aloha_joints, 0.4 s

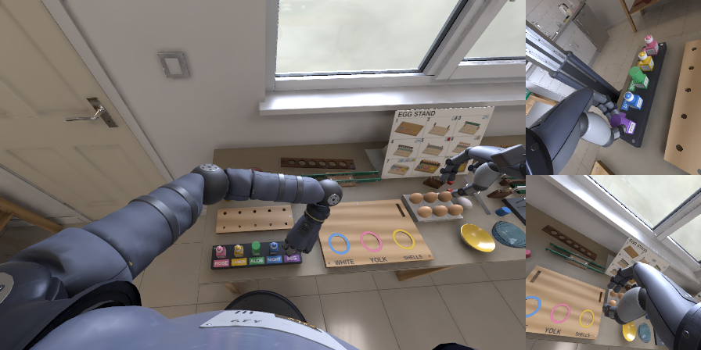R joints 81 93 -74 128 73 -65 39, 439 -381 1141, 0 0 -100, 100 0 0, 29, tips 15 25 124, 23 69 125, 6 69 125, -10 40 66, -22 39 59. L joints 60 -5 -96 71 91 -102 -130, 339 -55 870, 0 0 -100, 87 -50 0, 18, tips 23 -30 124, 24 -63 125, 6 -61 125, -10 -43 56, -22 -42 51. Torso joints 801. Base. Head 9 53. Camera 124 11 1504, 60 9 -79, 15 -99 0
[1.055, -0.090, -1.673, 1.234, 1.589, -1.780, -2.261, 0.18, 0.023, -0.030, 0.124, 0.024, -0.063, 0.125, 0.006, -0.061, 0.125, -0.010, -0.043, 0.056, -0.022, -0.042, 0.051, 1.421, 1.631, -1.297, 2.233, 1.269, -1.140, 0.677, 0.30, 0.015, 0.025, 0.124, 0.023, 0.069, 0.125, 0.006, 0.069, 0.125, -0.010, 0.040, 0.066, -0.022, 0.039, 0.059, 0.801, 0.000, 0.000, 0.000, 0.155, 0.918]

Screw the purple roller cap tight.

[1.064, -0.147, -1.720, 1.233, 1.504, -1.865, -2.464, 0.01, 0.011, -0.058, 0.112, 0.022, -0.048, 0.120, 0.006, -0.049, 0.119, -0.011, -0.043, 0.056, -0.022, -0.042, 0.051, 1.420, 1.633, -1.298, 2.233, 1.269, -1.136, 0.676, 0.30, 0.015, 0.025, 0.124, 0.023, 0.069, 0.125, 0.006, 0.069, 0.125, -0.010, 0.040, 0.066, -0.021, 0.039, 0.059, 0.801, 0.000, 0.000, 0.000, 0.155, 0.918]
